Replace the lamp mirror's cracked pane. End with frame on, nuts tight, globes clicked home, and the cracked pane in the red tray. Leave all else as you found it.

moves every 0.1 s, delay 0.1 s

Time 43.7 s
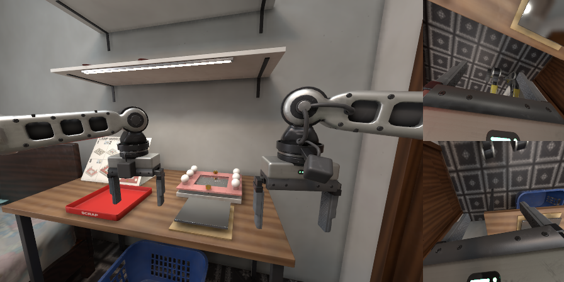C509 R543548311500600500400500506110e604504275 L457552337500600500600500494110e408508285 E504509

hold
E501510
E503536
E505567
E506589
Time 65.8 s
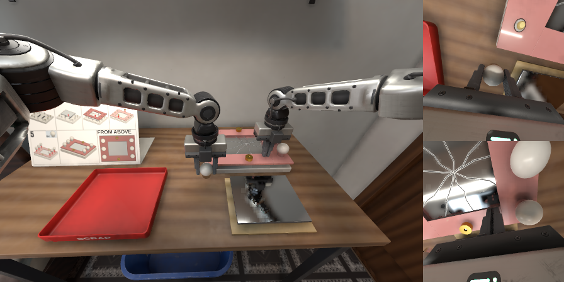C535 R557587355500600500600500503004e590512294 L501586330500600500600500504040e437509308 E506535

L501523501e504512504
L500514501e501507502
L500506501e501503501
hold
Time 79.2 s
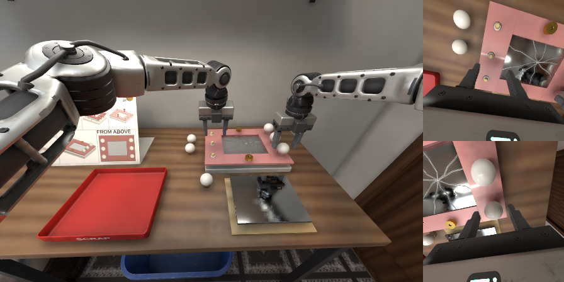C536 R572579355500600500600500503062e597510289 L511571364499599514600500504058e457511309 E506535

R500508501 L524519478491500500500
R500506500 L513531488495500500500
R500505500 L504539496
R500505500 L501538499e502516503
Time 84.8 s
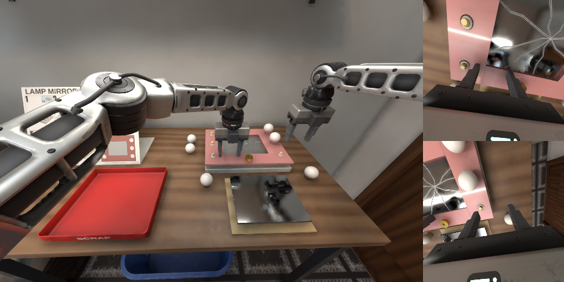C535 R580571360500600509600500503062e603511287 L522587354500600500600500504058e466520310 E506536

R479513537505500500500
R487527524
R495538512
R499542505501500500500
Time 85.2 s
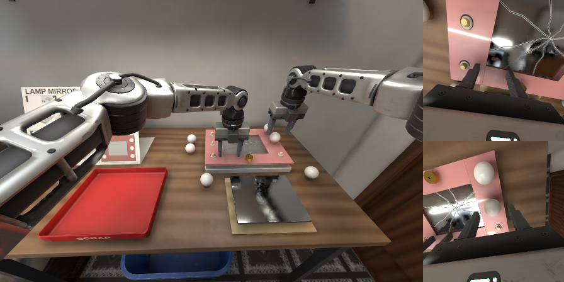C535 R571576374500599515600500503062e588518296 L522587354500600500600500504058e466520310 E506536

R501532502
R501513501
R501500502
R501494502
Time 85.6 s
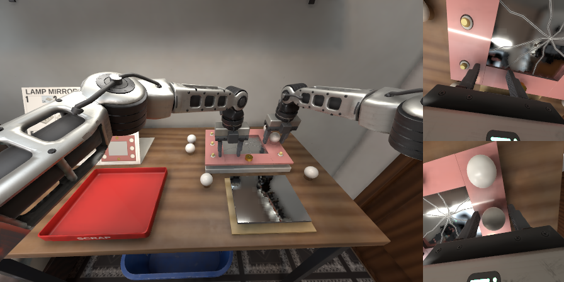C535 R571587375499599516600500504062e588523297 L522587354500600501600500504058e466521311 E506535

R501491502
R501494501
hold
hold
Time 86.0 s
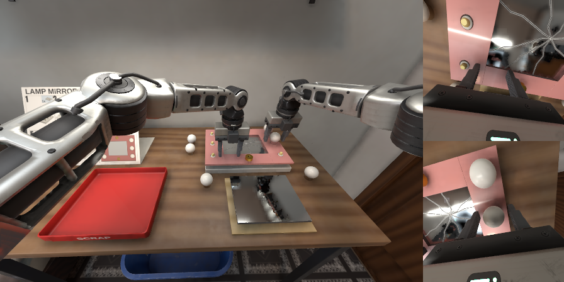C535 R571584375500599516600500503062e588522297 L522587354500600500600500504058e466520311 E506536

hold
R500502501500500500467
hold
hold
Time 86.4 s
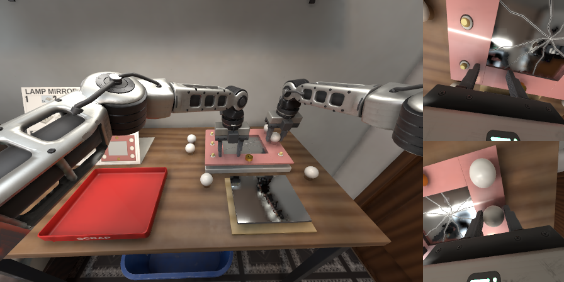C535 R571584375500599516600500503041e588521297 L522587354500600500600500504058e466520311 E506536

hold
R500499502
R500494502
R500486502
R500480501
R507486499
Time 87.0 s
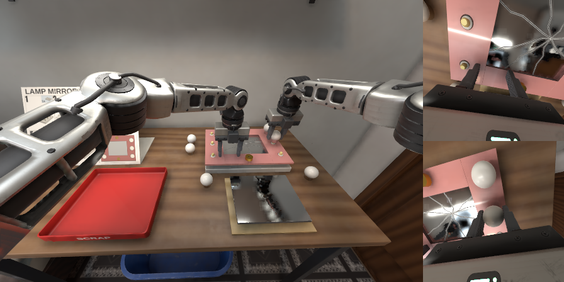C535 R571580375500599517600500503039e588520297 L522587354500600500600500504058e466520311 E506536

R518493497
R532500494
R542501491
R546504490e525497486
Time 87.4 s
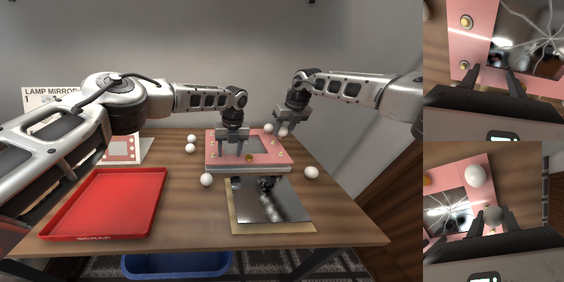C535 R578576373500599516600500503039e592518294 L522587354500600500600500504058e466520311 E506536

R543509491
R532519493499500500500
R518532496
R507538500
